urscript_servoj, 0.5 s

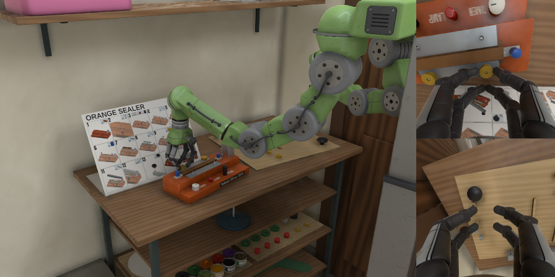R joints 25 -28 88 56 113 156 23, 422 -359 135, 0 0 -100, 43 90 0, 28, tips 18 -22 146, 18 22 146, -18 22 147, -18 -22 147. L joints 11 25 20 69 126 142 13, 598 291 81, 6 -1 -100, 19 98 0, 22, tips 20 19 146, 18 -19 146, -18 -7 146, -18 7 146. Torso joints 704. Base. Camera -375 1157 716, 64 -67 -38, -72 -69 -1
servoj([0.4443, -0.4833, 1.5275, 0.9732, 1.9799, 2.7162, 0.4052]) # right
rq_move(198) # right
set_thumb([0.018, -0.022, 0.146]) # right
set_index([0.018, 0.022, 0.146]) # right
set_middle([-0.018, 0.022, 0.147]) # right
set_ring([-0.018, -0.022, 0.147]) # right
servoj([0.1913, 0.4362, 0.3467, 1.1995, 2.1968, 2.4815, 0.2316]) # left
rq_move(211) # left
set_thumb([0.020, 0.019, 0.146]) # left
set_index([0.018, -0.019, 0.146]) # left
set_middle([-0.018, -0.007, 0.146]) # left
set_ring([-0.018, 0.007, 0.146]) # left
set_torso([0.704])
set_base([0.000, 0.000, 0.0000])

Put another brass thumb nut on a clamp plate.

set_middle([-0.018, 0.023, 0.147]) # right
servoj([0.1919, 0.4475, 0.3914, 1.1726, 2.1188, 2.5751, 0.2325]) # left
rq_move(192) # left
set_thumb([0.019, 0.023, 0.147]) # left
set_index([0.018, -0.023, 0.147]) # left
set_middle([-0.018, -0.021, 0.147]) # left
set_ring([-0.018, 0.021, 0.147]) # left
set_base([0.000, 0.000, 0.0001])
